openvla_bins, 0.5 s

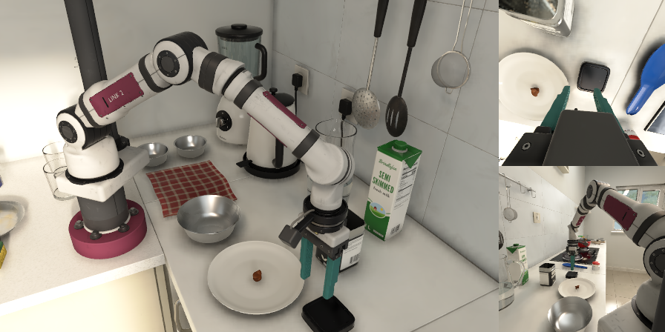R 121 208 699, 1 86 51, 60 40 -69, 46. Camera 618, 0 -86 -51

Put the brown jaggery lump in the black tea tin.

89 116 155 127 66 90 147
